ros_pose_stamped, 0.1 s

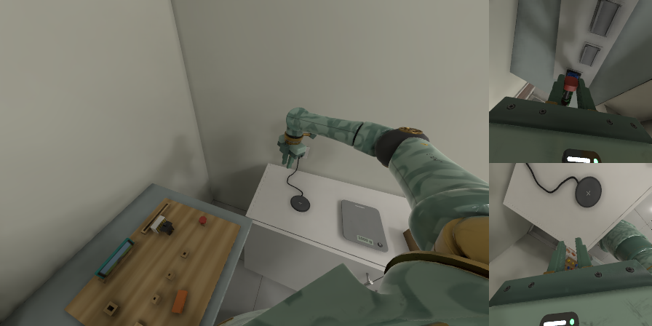R 510 -422 1050, 1 0 -100, -100 -9 -1, 20. L 172 630 962, -16 23 -96, -42 -90 -15, 24. Base. Camera 104 -35 1527, 68 -31 -67, -41 -91 0
right_pose: {position: {x: 0.5095, y: -0.4217, z: 1.0496}, orientation: {x: -0.738, y: 0.675, z: -0.001, w: 0.003}}
right_gripper: {position: 0.0200}
left_pose: {position: {x: 0.1720, y: 0.6296, z: 0.9616}, orientation: {x: -0.968, y: 0.204, z: 0.104, w: 0.099}}
left_gripper: {position: 0.0237}
base: {forward: 0.0000, left: 0.0000, turn_left: 0.000}

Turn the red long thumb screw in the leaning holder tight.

right_pose: {position: {x: 0.5093, y: -0.4216, z: 1.0498}, orientation: {x: -0.737, y: 0.675, z: -0.001, w: 0.003}}
left_pose: {position: {x: 0.1713, y: 0.6286, z: 0.9604}, orientation: {x: -0.969, y: 0.212, z: 0.116, w: 0.039}}
left_gripper: {position: 0.0177}
base: {forward: 0.0001, left: 0.0001, turn_left: 0.000}
